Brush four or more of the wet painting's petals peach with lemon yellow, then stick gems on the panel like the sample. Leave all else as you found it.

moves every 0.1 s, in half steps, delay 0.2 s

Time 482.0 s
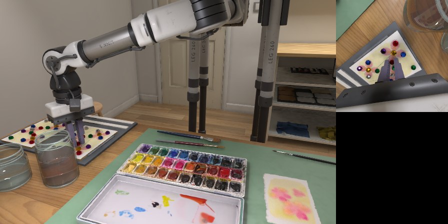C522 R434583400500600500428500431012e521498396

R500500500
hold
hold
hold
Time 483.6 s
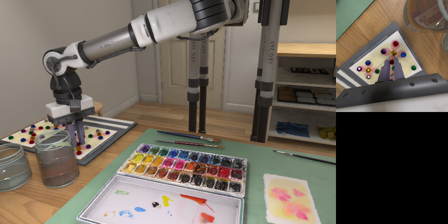C522 R434583400500600500428500431012e521498396

hold
R500492500
R500476500
R499456504500506500540
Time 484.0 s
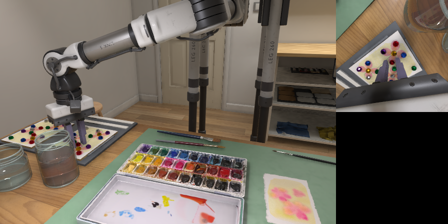C522 R434583400500600500428500431020e521498396

R500440512500514500540
R501442520500524500540
R501458526500532500540
R502474529500536500540
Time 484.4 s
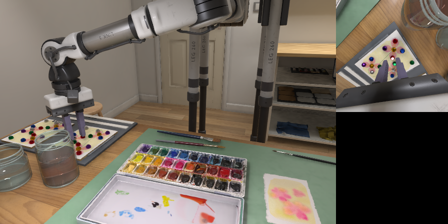C522 R434575401500600500425500434029e522494395

R502482533500536500540
R502484533500536500538
R500484532500536500500
R502484531500538500500
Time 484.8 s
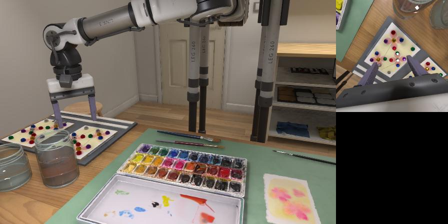C522 R435568407500600500411500454086e522490395

R502484531500538498500
R502484531502536498500
R500486530502534500500
R501488526500530500500
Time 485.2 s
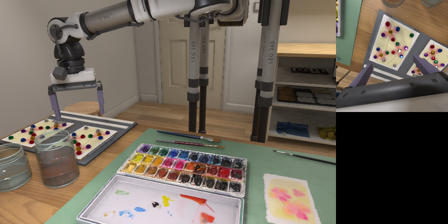C522 R435565413500600500402500479110e522489396

R501492520500522500500
R500494512500512500500
hold
hold
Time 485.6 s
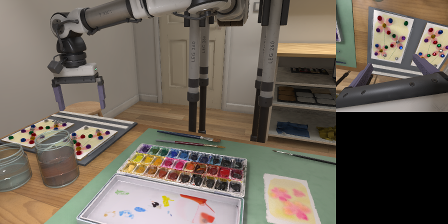C522 R435563418500600500400500498110e521487396

hold
hold
hold
hold
hold
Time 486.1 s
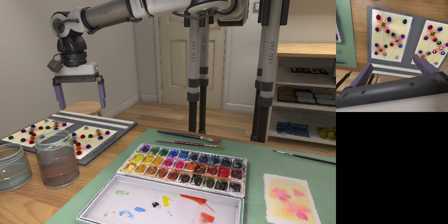C522 R435562419500600500400500502110e521487396

hold
hold
hold
hold
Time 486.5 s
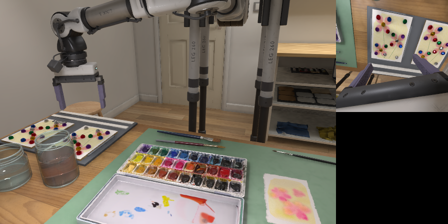C522 R435562419500600500400500502110e521487396

hold
hold
hold
hold
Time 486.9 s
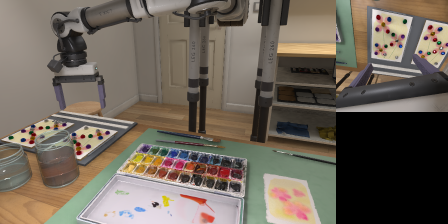C522 R435562419500600500400500502110e521487396

done
